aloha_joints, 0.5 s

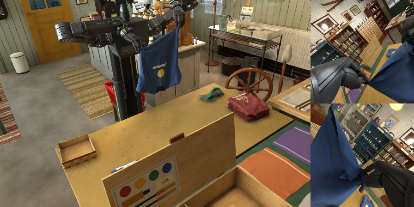R joints 126 54 -98 143 66 -72 81, 419 -98 457, 28 8 -96, 92 28 29, 0, tips 18 60 93, 17 72 108, 5 28 99, -11 57 103, -23 58 91. L joints 149 61 -112 125 98 -59 42, 442 156 551, 23 -11 -97, -87 42 -25, 0, tips 10 -41 103, 18 -38 104, 3 -44 106, -11 -38 102, -23 -40 92. Torso joints 825. Base. Camera 1600 -670 888, -75 41 -52, 52 85 -8
[2.609, 1.069, -1.956, 2.177, 1.703, -1.033, 0.732, 0.00, 0.010, -0.041, 0.103, 0.018, -0.038, 0.104, 0.003, -0.044, 0.106, -0.011, -0.038, 0.102, -0.023, -0.040, 0.092, 2.194, 0.941, -1.710, 2.491, 1.153, -1.250, 1.406, 0.00, 0.018, 0.060, 0.093, 0.017, 0.072, 0.108, 0.005, 0.028, 0.099, -0.011, 0.057, 0.103, -0.023, 0.058, 0.091, 0.825, 0.000, 0.000, 0.000]

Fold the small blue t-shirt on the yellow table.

[2.610, 1.064, -1.954, 2.179, 1.704, -1.033, 0.739, 0.00, 0.019, -0.074, 0.078, 0.015, -0.019, 0.092, 0.004, -0.029, 0.098, -0.010, -0.039, 0.102, -0.023, -0.040, 0.092, 2.193, 0.941, -1.709, 2.490, 1.154, -1.251, 1.405, 0.00, 0.018, 0.070, 0.085, 0.017, 0.060, 0.108, 0.005, 0.027, 0.099, -0.010, 0.057, 0.102, -0.023, 0.058, 0.091, 0.825, 0.000, 0.000, 0.000]
